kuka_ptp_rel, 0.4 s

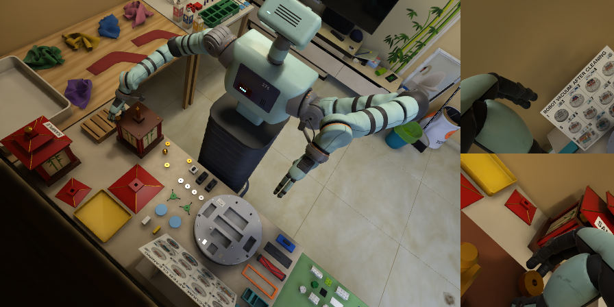R joints -10 50 1 98 62 -58 19, 370 -471 194, -1 -1 -100, 100 -1 -1, 33, tips 12 16 105, 20 62 106, 5 62 106. L joints 11 137 10 122 134 -61 58, 363 292 641, 1 0 -100, -100 -1 -1, 81, tips 13 10 103, 18 -89 104, 3 -90 105. Torso joints 441. Base. Camera 816 234 1320, -51 -15 -85, -59 78 22

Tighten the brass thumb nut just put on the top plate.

R: PTP_REL {A1 11.02, A2 5.44, A3 -5.40, A4 -19.34, A5 46.49, A6 -17.34, A7 -61.96}
R: GRIP(33.3)
R: SET_middle({middle_x 1.0, middle_y -0.3, middle_z 0.0})
L: PTP_REL {A1 0.22, A2 0.04, A3 -0.02, A4 0.06, A5 0.13, A6 -0.14, A7 0.08}
